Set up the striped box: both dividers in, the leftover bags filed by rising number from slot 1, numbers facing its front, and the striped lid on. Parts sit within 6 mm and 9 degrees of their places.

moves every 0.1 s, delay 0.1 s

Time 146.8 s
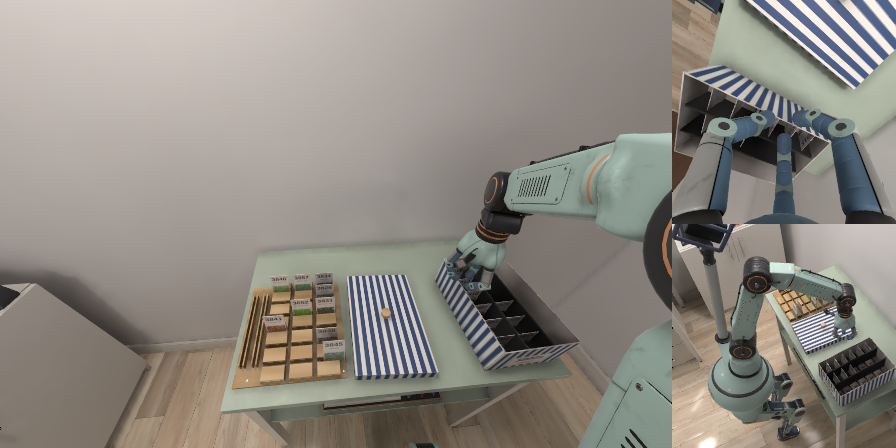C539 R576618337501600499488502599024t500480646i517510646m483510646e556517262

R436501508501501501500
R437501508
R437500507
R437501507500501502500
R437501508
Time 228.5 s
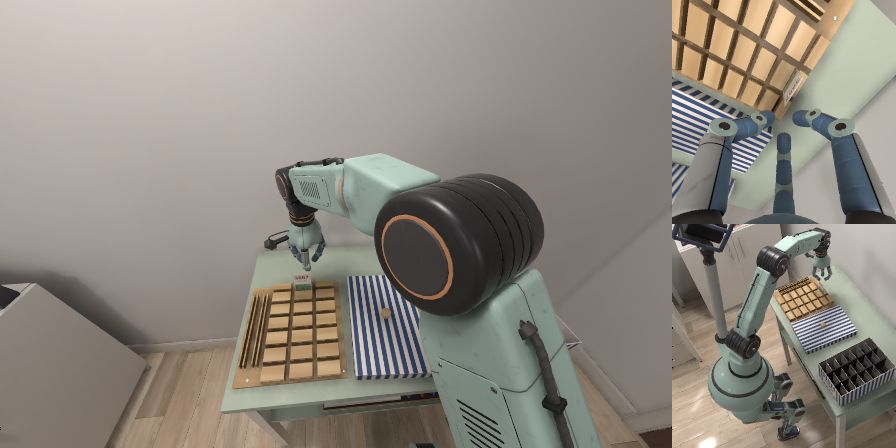C539 R477626354500600500492500600024t500480647i517510646m483510646e524537287

R491534500
R499523500
R501514500
R501507501
hold
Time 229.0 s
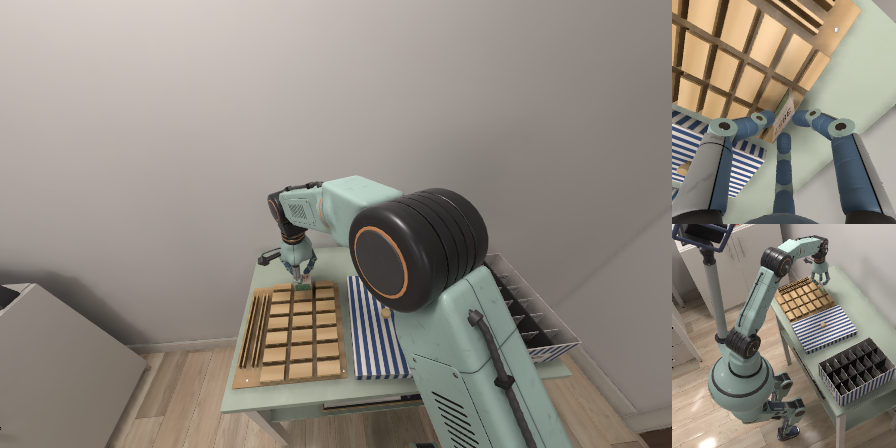C539 R474637354500600500492500600024t500480647i517510646m483510646e521541289

R500501500
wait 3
R500499500t500505500i496498500m504498500
R500498501
R500499501t500505500i496498500m504498500
R500501500t500505500i496497500m504498500
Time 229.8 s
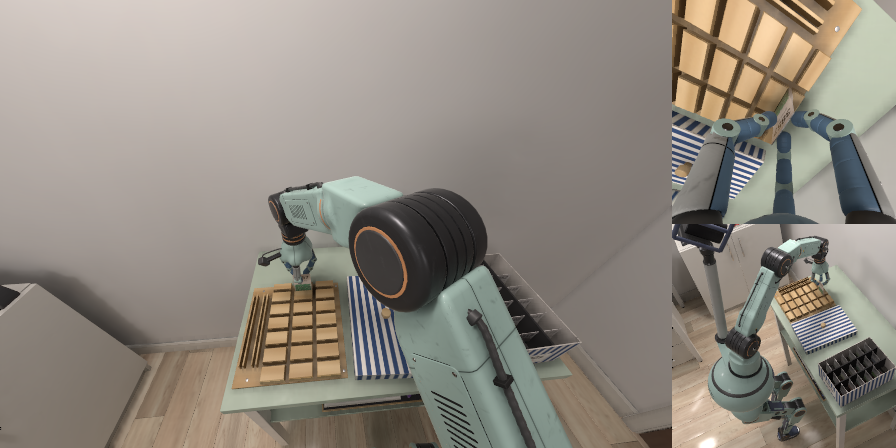C539 R474637355500600500492500600017t500484647i514509647m486508646e521541290

Rt500505500i496497500m504498500
Rt500505500i496497500m504498500
Rt500505500i495497500m504497500
Rt500505500i495498500m504497500
Rt500500499i499500500m504497500
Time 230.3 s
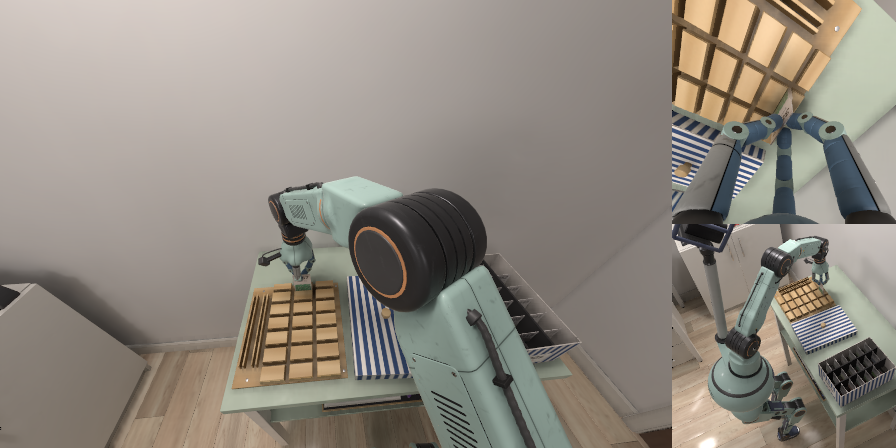C539 R474637354500600500492500600004t500490647i509505647m491506647e521541290

R500499500t500500499m505497499
R500490500t500505497i495496497m504497497
R500479500t500510496i491494495m506495495
R500465500t500513494i487492492m509494493
R501454500t500511495i489493493
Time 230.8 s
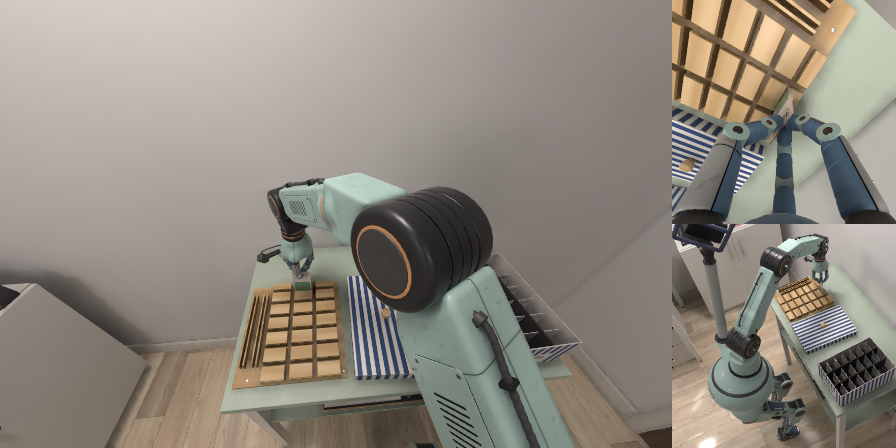C539 R474632354500600500492500600001t500491647i507505647m494504646e522540288

R502445501m509493494
R507443501i491492494
R525454502
R544467503
R556482504
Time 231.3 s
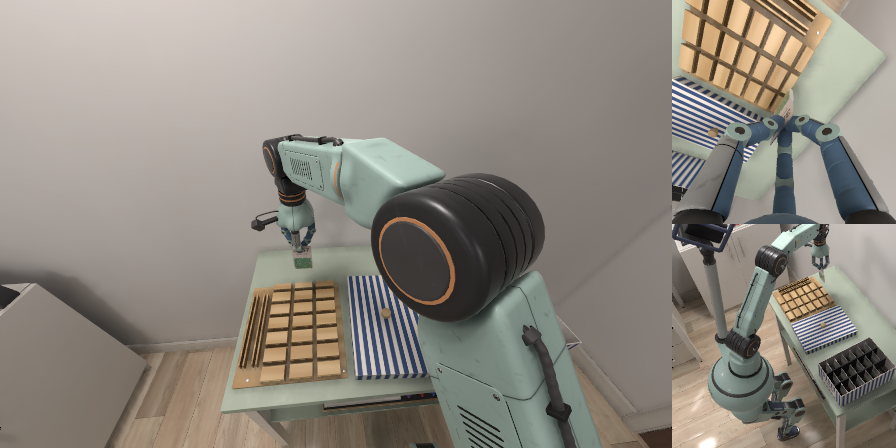C539 R479606355500600500492500600000t500492647i506505646m494505646e527533283

R560492505
R562498505500499499500
R561499504
R562500504
R562500505500499499500i491491493m508492494
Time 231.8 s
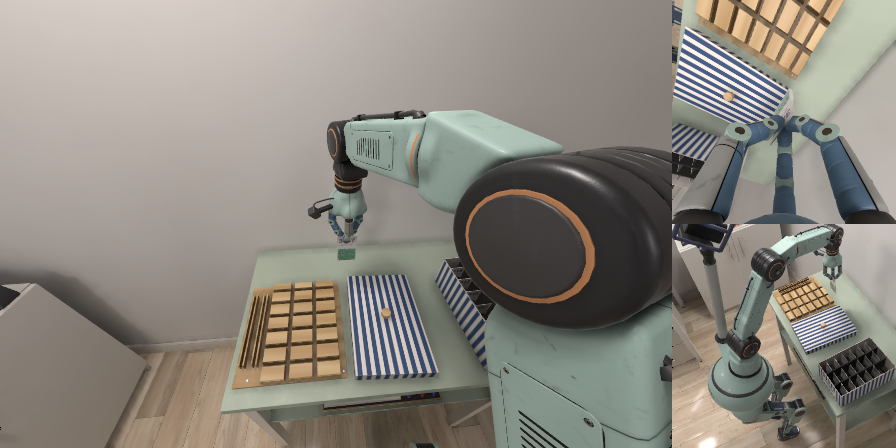C539 R511601357500600500491500600000t500492647i506505646m494505646e541525277

R562500505
R561500504
R561500504499499499500
R561500505
R562500505
